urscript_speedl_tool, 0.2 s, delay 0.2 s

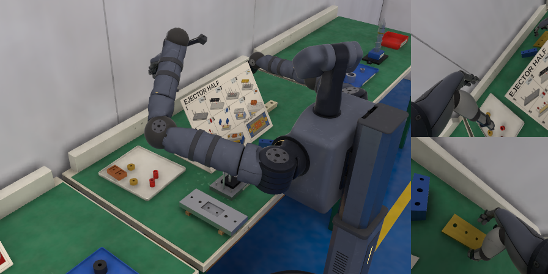R 137 1078 1940, -1 100 1, -74 -1 67, 72, tips 15 4 124, 23 90 125, 6 90 125, -10 40 66, -21 39 60. L -128 763 1454, 0 100 0, 50 0 -86, 96, tips 15 12 123, 21 -106 124, 4 -106 125, -13 -107 122, -28 -104 102. Base. Camera 1115, 0 57 82, 100 0 0

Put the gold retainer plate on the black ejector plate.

speedl(in_tool([0.002, -0.003, 0.050, 0.00, 0.00, 0.00]), a=5) # right
rq_move(64) # right
set_thumb([0.000, 0.000, 0.000]) # right
set_index([0.000, 0.000, 0.000]) # right
set_middle([0.000, 0.000, 0.000]) # right
set_ring([0.000, 0.000, 0.000]) # right
set_little([0.000, 0.000, 0.000]) # right
speedl(in_tool([0.000, 0.000, 0.000, 0.00, 0.00, 0.00]), a=5) # left
rq_move(0) # left
set_thumb([0.000, 0.000, 0.000]) # left
set_index([0.000, 0.000, 0.000]) # left
set_middle([0.000, 0.000, 0.000]) # left
set_ring([0.000, 0.000, 0.000]) # left
set_little([0.000, 0.000, 0.000]) # left
set_base([0.000, 0.000, 0.00])
